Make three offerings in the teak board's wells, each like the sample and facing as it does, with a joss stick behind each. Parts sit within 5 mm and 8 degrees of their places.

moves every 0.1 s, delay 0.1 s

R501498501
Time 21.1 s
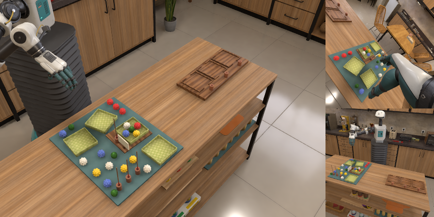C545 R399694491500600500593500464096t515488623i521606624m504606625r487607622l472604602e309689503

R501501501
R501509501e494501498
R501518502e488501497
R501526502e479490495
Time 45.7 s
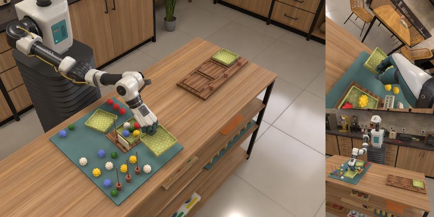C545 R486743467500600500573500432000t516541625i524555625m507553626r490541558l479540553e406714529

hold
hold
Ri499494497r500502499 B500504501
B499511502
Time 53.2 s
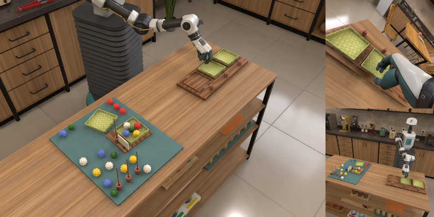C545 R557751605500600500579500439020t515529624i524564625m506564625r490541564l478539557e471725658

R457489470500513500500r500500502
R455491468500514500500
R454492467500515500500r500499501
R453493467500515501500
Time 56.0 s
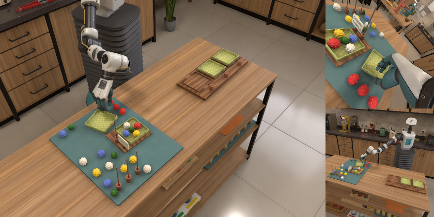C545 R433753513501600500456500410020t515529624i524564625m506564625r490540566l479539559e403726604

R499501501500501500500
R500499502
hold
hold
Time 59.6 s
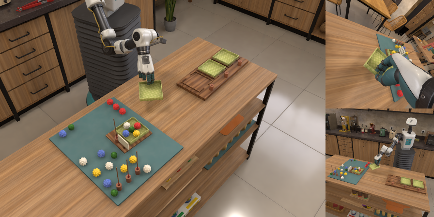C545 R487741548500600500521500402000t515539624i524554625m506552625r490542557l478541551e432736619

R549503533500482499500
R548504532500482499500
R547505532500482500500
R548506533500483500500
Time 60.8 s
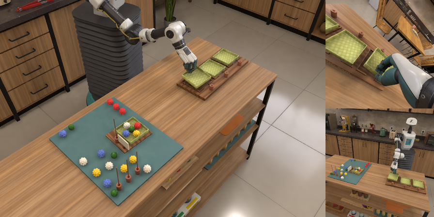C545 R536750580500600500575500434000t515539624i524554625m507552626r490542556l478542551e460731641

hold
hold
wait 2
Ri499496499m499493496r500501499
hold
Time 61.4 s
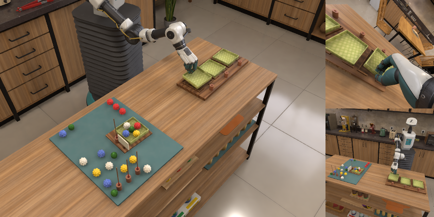C545 R537751580500600500575500434000t515539624i524554625m507552626r490542556l478542551e460732642

R499498501
hold
hold
R499498501502497498500
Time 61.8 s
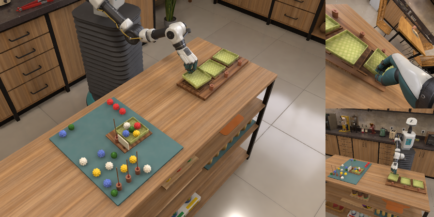C545 R537751580500600500575500434000t515539624i524554625m507551625r490543556l478542551e460732642

R498497500505493495500
R497497500507492494500
R498498500506493495500
R499503501504495497500
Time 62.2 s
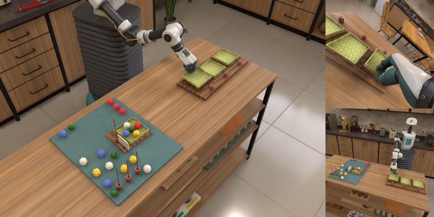C545 R536750580506600508581500441000t515539624i524554625m507551625r490543556l478542551e458732638

R500509501
R499511499
R499510498498500501500
R499509499495500503500
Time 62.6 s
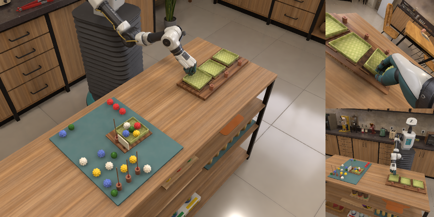C545 R536754579507599510582500443000t515539624i524554625m507551625r490543556l478542551e456733637

R500508503493500505500
R500507504493500505500
R500505504495500503500
hold
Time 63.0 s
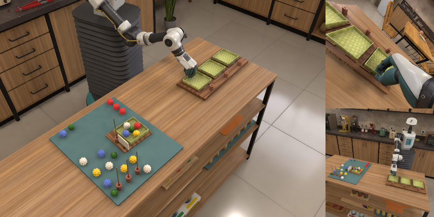C545 R536758580501600502583500444000t515539624i524554625m507551625r490543556l478542551e457734640

R500499502499500501500
hold
hold
Rt500508498i499498499m499495497
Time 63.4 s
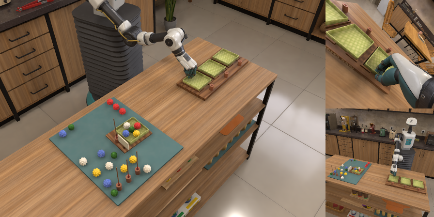C545 R536759580500600500583500444000t515538624i523554625m507551625r490543556l478542551e457734641

R499499501t500503499i500499500m500498499
Rt500499500i500501500m500501500
Rt500497500i500503500m500503500
Rt500495500i500505500m500505500
Rt500493500i500507500m500510500r500498504l501498502
R500495502t500496500m500508500l501497503
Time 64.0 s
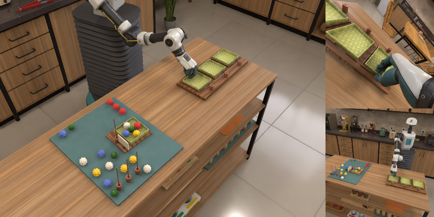C545 R536759580500600500583500444005t515535625i523557625m507554625r490543556l478542551e457735641

R500490502m500504500r500498507l500498505
R500482502
R499477501r500500504l500500502
R499474501r500500502l501500502
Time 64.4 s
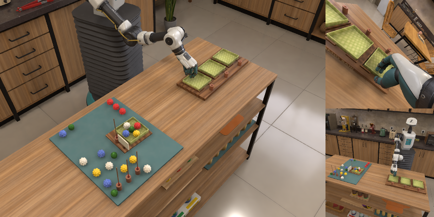C545 R536756580500600500583500444016t515531625i523562625m507562625r490540562l478539556e458734641

R499476501r500500502
R500484501r500500502l501500502
Rl500500502
hold
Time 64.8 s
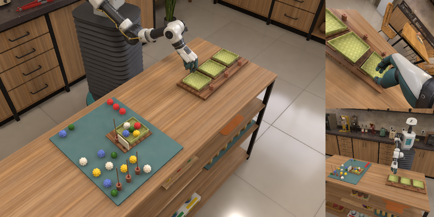C545 R536748580500600500583500444016t515531625i523562625m507562625r490540565l479539558e460731639

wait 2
Rt500496501i500506502m499497498
Rt499483502i498521503m498486486
Rt499468501i496533501m499482468
Rt500464498i493534497m500489459
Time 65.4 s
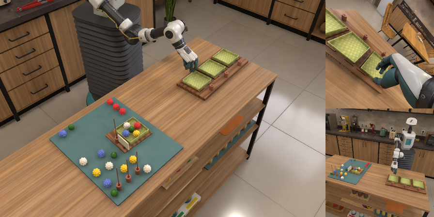C545 R536748580500600500583500444023t515526626i523571628m505556620r490540566l479539559e460731639

Rt501473496i494522495m501498468
Ri496510497m501500484
Rm501499493
hold
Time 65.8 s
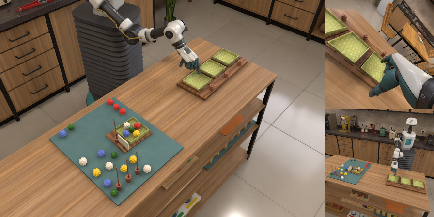C545 R536748580500600500583500444070t515489623i516605624m506544577r490540566l479539559e460731639

hold
R499486502t500510501i500495501
R499473502t500517502i500489502
R500458501t500515501i500485501
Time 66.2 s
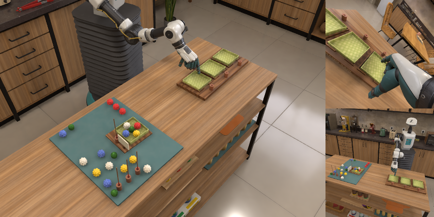C545 R536746580500600500583500444068t515490624i516604624m507543574r490540566l479539559e460730639

R500452502t500512500i500487500
R503444504t500511500i500489500
R507447509500498500500t499513500i499488500
R519457519500495500500t500511500i500488500
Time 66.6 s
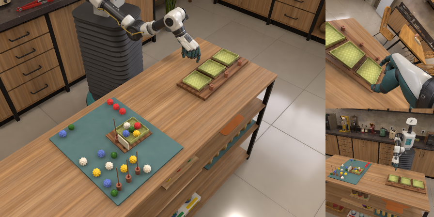C545 R537728580500600500583500444041t515509625i516586625m507543574r490540566l479539559e465721637

R528473527500493500500t500501500i500498500
R528486528500494500500t501506499i501494499m500500498r500500498l500501498
R522492522499495500500t500502500i500497500m499500500r500499500l501500500
R511497512t500499500i500499500m500500501r500500501
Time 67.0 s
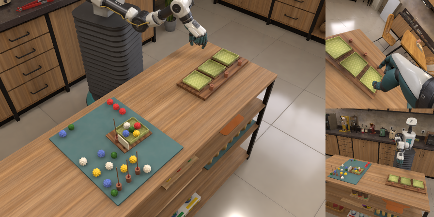C545 R547715589500600500587500450028t515517625i515577625m507543574r490540566l478539559e473710641

R504498505500499499500t500503500i500495500m500500501r500500501
Rt500501500i500499500
hold
Ri499502500
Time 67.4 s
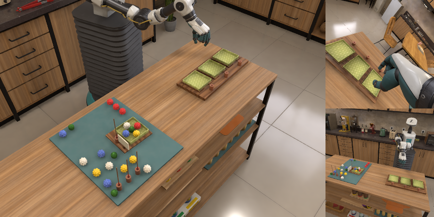C545 R550715592500600500588500452022t515521624i516572625m506543574r490540566l479539559e474708643

R499498502 B501495498
B504487493
B507477487
B509468482
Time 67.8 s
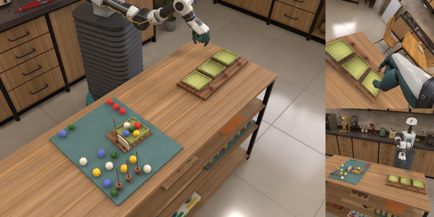C545 R548715590501600500588499452023t515520625i515574625m506543574r490540566l479539559e473709640

B511460478
B513452474
B515445470
B517440467
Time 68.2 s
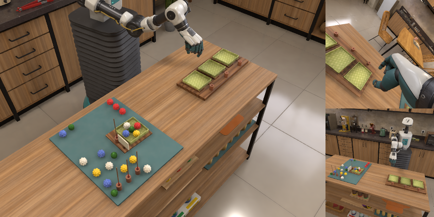C545 R536715565500600500584499446023t515520625i515574625m506543574r490540566l479539559e464708620

B518436465
B518432463
B518431462
B519430461
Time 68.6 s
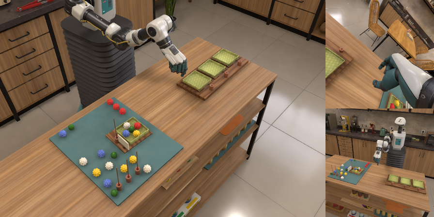C545 R514715526500600500579500438023t515520625i515574625m506543574r490540566l479539559e448709589

B519431462
B518433464
B516438466
B515442468
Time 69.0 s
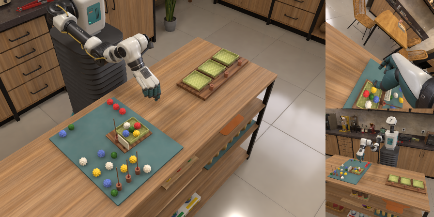C545 R485715488501600500571500430023t515520625i515574625m506543574r490540566l479539559e426709558

B514448472
B512456476
B510464480
B508473485
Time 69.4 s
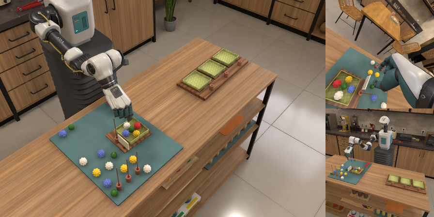C545 R460715461501600500565499424023t515520625i515574625m506543574r490540566l479539559e407709535

B506482490
B503492495
hold
hold
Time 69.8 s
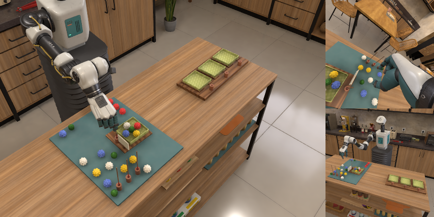C545 R449715450501600500563500422023t515520625i515574625m506543574r490540566l479539559e400709527

hold
hold
hold
hold
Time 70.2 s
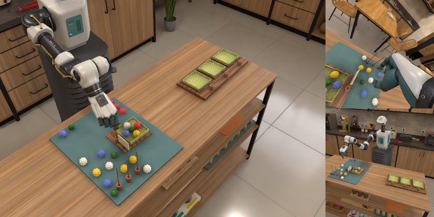C545 R450715451500600500563499422023t515520625i515574625m506543574r490540566l479539559e400709527

hold
hold
R496508500
R492519498
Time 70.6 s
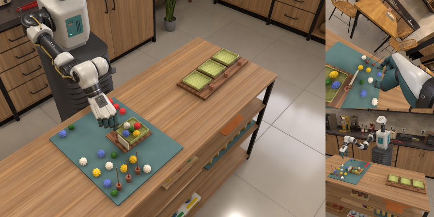C545 R450715451501600500563499422023t515520625i515574625m506543574r490540566l479539559e400709527

R493531498500500501500
R497538500
R499545501
R500546502
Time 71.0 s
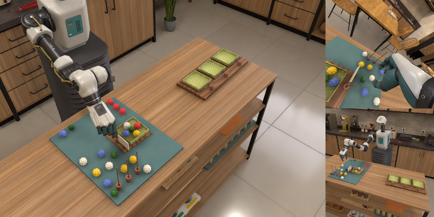C545 R447727450500600500563500422023t515520625i515574625m506543574r490540566l479539559e397716528

R500542502
R500538502
R500529501
R500522501
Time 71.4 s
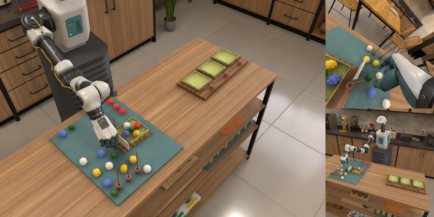C545 R447745450500600500563500422023t515520625i515574625m506543574r490540566l479539559e394725532

R500512501
R500507502
hold
hold
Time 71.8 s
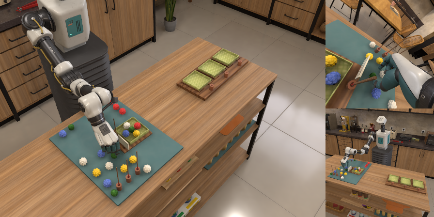C545 R447752450500600500563500422023t515520625i515574625m506543574r490540566l479539559e393728533

hold
R499513501t500505500i500495500
R499526501
R499525501t500505500i500495500
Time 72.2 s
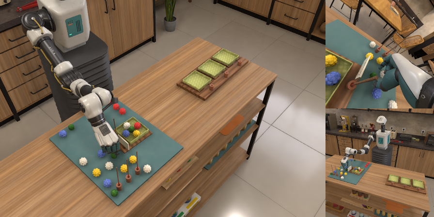C545 R448754450500600500563500422022t515521625i515573625m506543574r490540566l479539559e392729533

R500512501t500505500i500495500
Ri500495500
Rt499504500i500495500
Rt499502499i500497499
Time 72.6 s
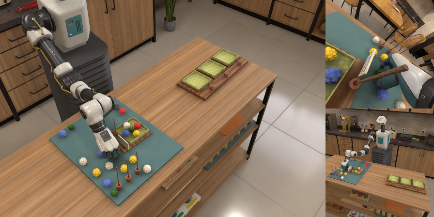C545 R447762450500600500563500422013t516527625i515567626m506543574r490540566l479539559e391731534

Rt500506498i501494498m500500498r500500498l500500499
Rt501507498i501493498m500500497r500500497l500500497
Rt501508498m500500497r500500497
Rm500500497r500500497l501500497
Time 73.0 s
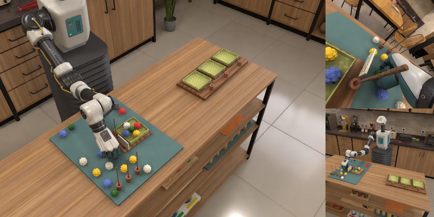C545 R447762450500600500563500422011t515528624i515565625m506543572r490540564l479539558e391731534

R500493501m500500497r500500497
R500486501t501506499m500500497r500500497l500500498
R500477501
R499471502m500500497r500501498l500501498
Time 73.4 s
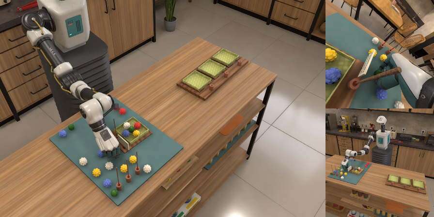C545 R447760450500600500563500422009t515530624i515565625m506543569r491540561l479539555e392730534

R500461502
R500455502
R500449501i501494499m500501498r499501499l500501499
R499449500
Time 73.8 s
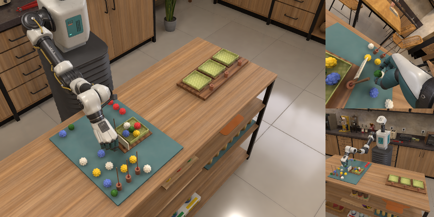C545 R447746450500600499563500422009t515530624i515565625m507543566r491541559l479540553e394726532

R497451497
R494457492501500500500t501506499r500501499
R491471487
R489484485
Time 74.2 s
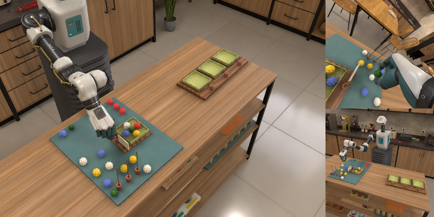C545 R446726448500600500563500422009t515530624i516564625m507544564r490542558l479541552e396715527

R492493490
hold
hold
hold
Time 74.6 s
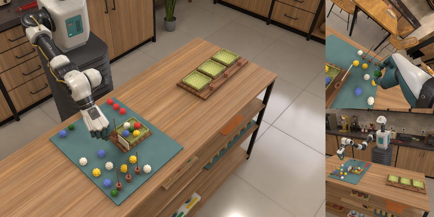C545 R443722443500600501563501422009t516530624i516564625m507544564r490542558l479541552e394710523

hold
hold
B499504503
B498512508
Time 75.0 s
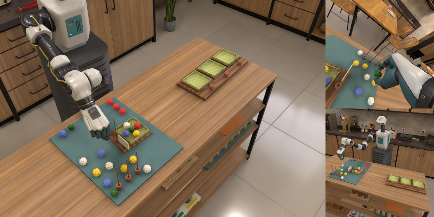C545 R443723443500600501563501422009t516530624i516564625m507544564r490542558l479541552e394711523

B497521514
B495529520
B493537525
R500498502 B492544530
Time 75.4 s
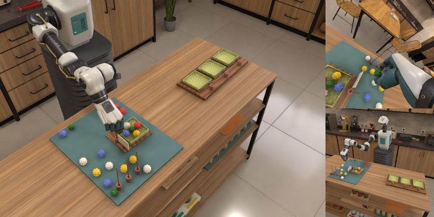C545 R458723454500600501566501425009t516530624i516564625m507544564r490542558l479541552e403711530

B490551535
B489556539
B488560542
B487564544
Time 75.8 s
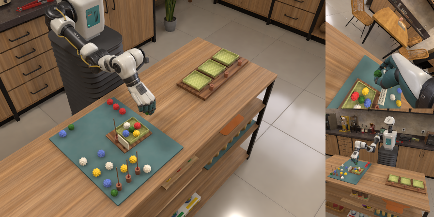C545 R488723481500600501574501432009t516530624i516564625m507544564r490542558l479541552e425711550

B487566545
B487567546
B486567546
B486567546
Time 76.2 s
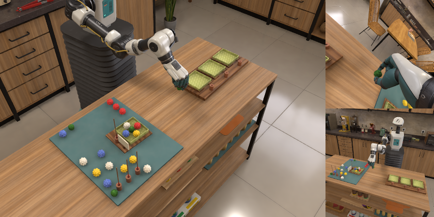C545 R523723520500600501582501443009t516530624i516564625m507544564r490542558l479541552e451711579

B487565545
B488561542
R499499500500500499500 B488558540
B490551535
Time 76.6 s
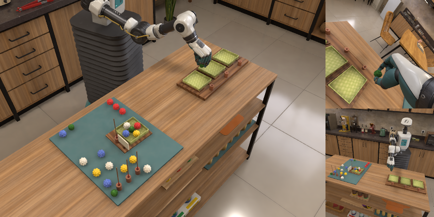C545 R551723561500600500589501454009t516530624i516564625m507544564r490542558l479541552e472711611

B491544531
B493538527
B494531521
B496523515
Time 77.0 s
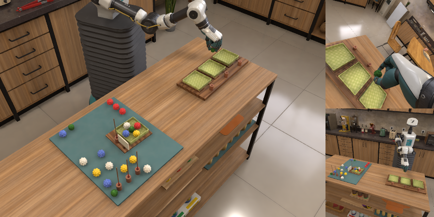C545 R567722592500600500592500462009t516530624i516564625m507544564r490542558l479541552e485711636

B498514509
hold
hold
hold
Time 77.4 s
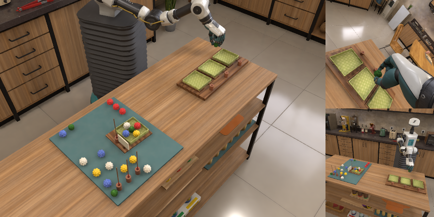C545 R571722600500600500593500464009t516530624i516564625m507544564r490542558l479541552e489711644

hold
hold
hold
hold
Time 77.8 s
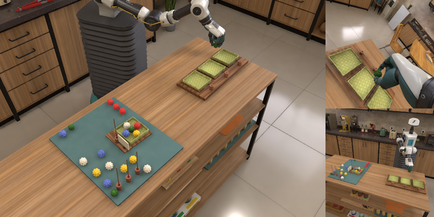C545 R571723599500600501593500464009t516530624i516564625m507544564r490542558l479541552e489711644

hold
hold
hold
R499500501
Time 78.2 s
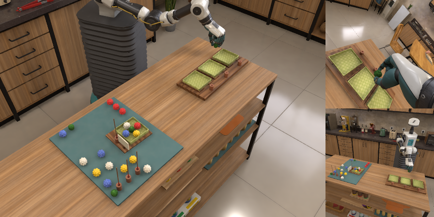C545 R571723599500600501593500464009t516530624i516564625m507544564r490542558l479541552e489711644

R497509499
R496521496t502506498i500493498
R496535497
R498543499499500500500
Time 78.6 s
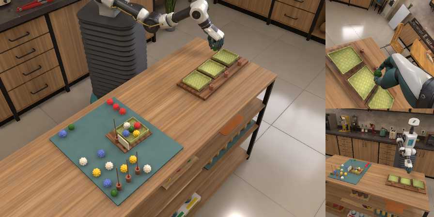C545 R570729598500600500593500464009t517530624i515564625m507544564r490542558l479541552e487714644

R499547501
R500545502
R499538502500500500500t499506499
R499530502
